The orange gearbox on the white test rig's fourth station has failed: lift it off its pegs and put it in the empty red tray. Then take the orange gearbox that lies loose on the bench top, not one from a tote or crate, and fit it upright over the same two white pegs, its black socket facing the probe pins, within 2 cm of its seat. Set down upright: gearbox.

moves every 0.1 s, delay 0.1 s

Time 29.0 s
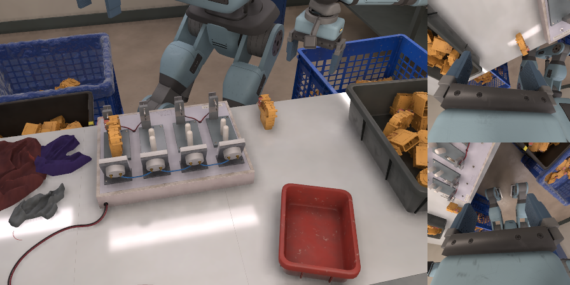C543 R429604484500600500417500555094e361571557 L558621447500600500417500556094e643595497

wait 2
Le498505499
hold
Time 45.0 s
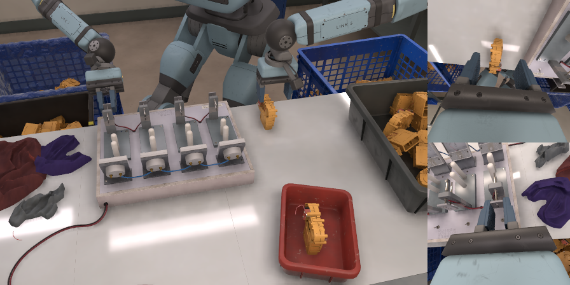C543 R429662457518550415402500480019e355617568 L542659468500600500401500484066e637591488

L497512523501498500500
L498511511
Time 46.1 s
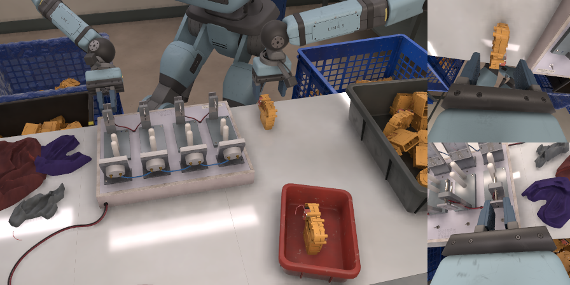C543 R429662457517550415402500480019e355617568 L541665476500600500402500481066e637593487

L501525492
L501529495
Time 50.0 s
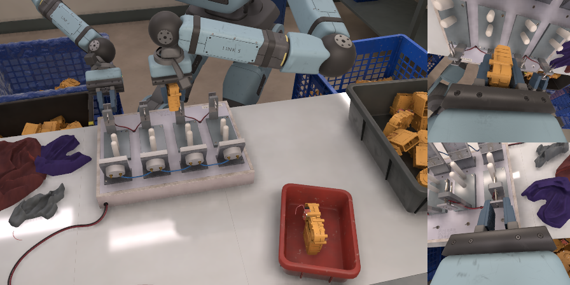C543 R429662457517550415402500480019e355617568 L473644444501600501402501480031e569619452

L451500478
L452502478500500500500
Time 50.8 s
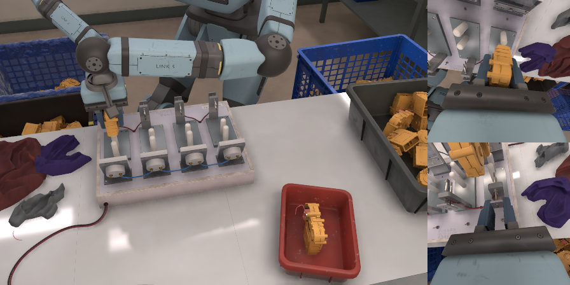C543 R429662457517550415402500480019e355617568 L438652430502600501402502480031e534619452

L500506500
L500503500
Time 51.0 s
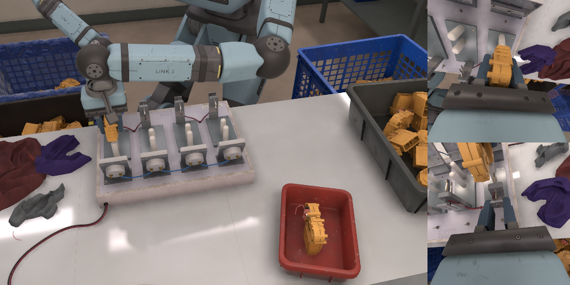C543 R429662457517550415402500480019e355617568 L438655429502600501402502480031e534620453

hold
hold
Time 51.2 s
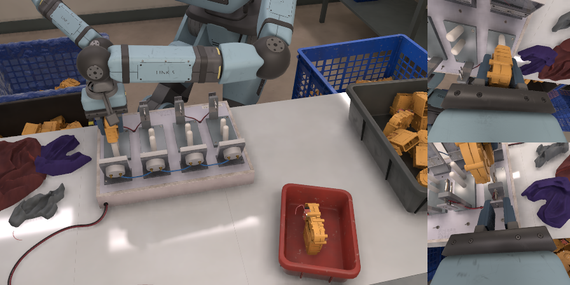C543 R429662457517550415402500480019e355617568 L438655429501600501402502480031e534620453

L500500500
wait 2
L500502500
L500504499
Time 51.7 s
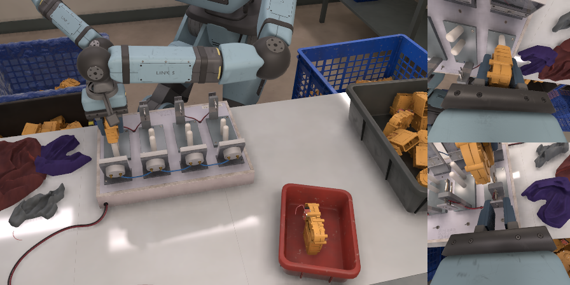C543 R429662457517550415402500480019e355617568 L438656429501600501402502480031e534620453

L500507499
L500508500
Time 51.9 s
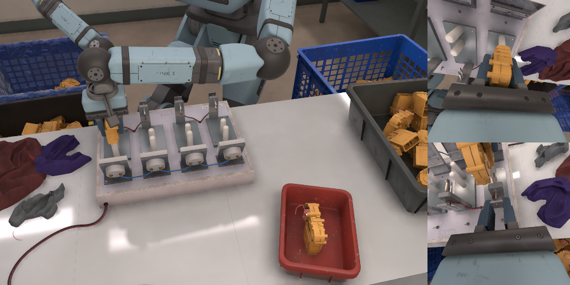C543 R429662457517550415402500480019e355617568 L438657429501600501402502480031e534621453

L500511500
L500513500
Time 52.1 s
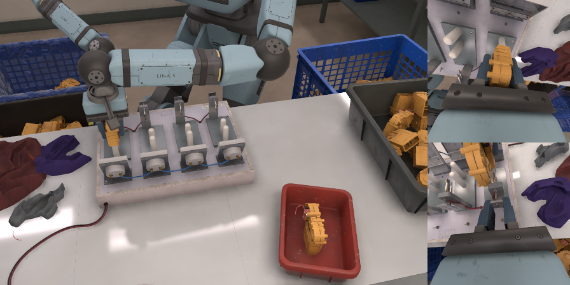C543 R429662457517550415402500480019e355617568 L438658429502600501402502480031e534622453

L500515500
L500515500
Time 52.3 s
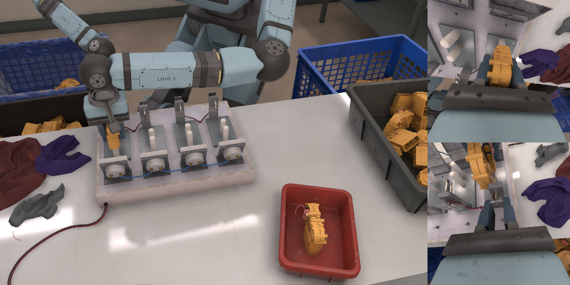C543 R429662457517550415402500480019e355617568 L438661429501600501402502480031e534623454

L500514500
L500512500
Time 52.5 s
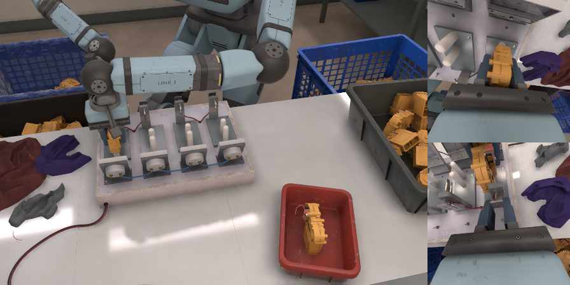C543 R429662457517550415402500480019e355617568 L438665429502600501402502480031e534624454

L500510500
L500507500
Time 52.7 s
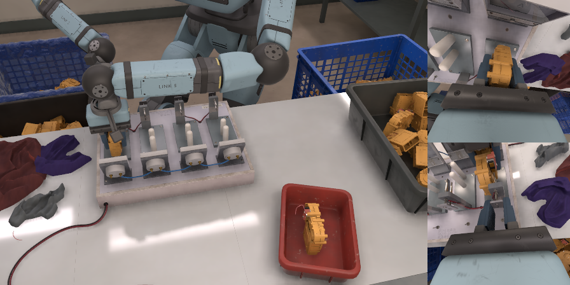C543 R429662457517550415402500480019e355617568 L438667429501600501402502480031e534626455

hold
L500501500
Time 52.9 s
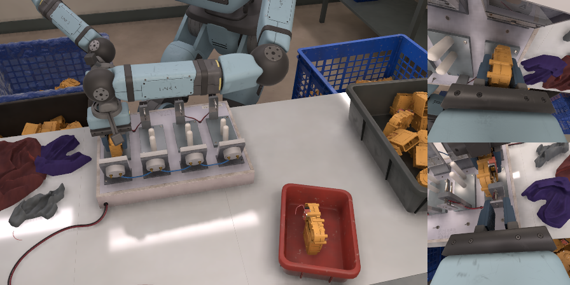C543 R429662457517550415402500480019e355617568 L438669429501600501402502480031e534626455

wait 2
R500500498
R500500496 L500501500500500500535
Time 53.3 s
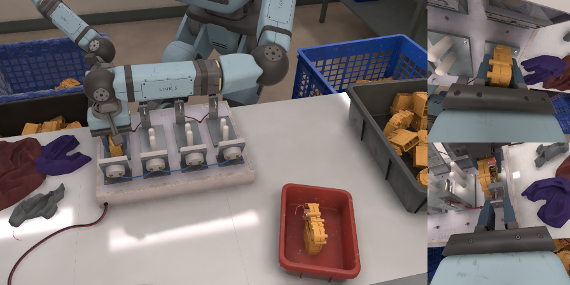C543 R429662457517550415402500480019e355617568 L438669429501600501402502480031e534627455

R500500496
R500500497500500500533
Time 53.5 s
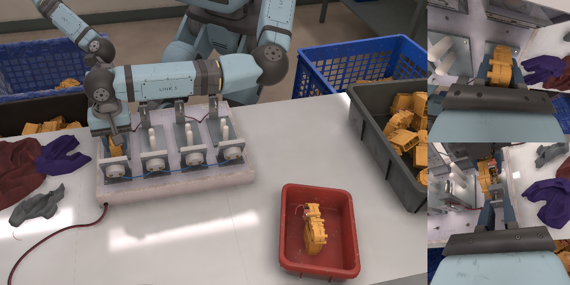C543 R429662456517550415402500480019e355617568 L438669429501600501402501480031e534627455

Re501498498
hold
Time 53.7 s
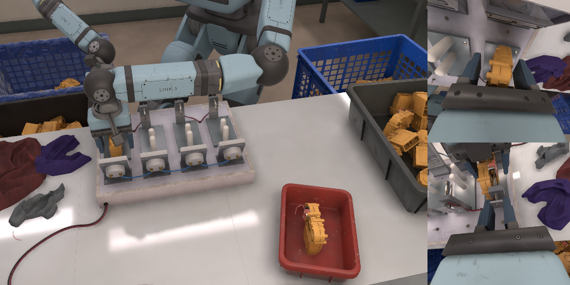C543 R429662455517550415402500480028e356617567 L438670429501600501402502480066e534627455

hold
L500499500
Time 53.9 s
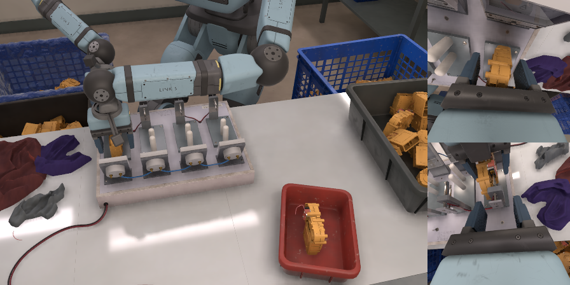C543 R429662455517550415402500480052e356617567 L438670429501600501402502480066e534627455

L499494500
R500500501 L499486500e500492497
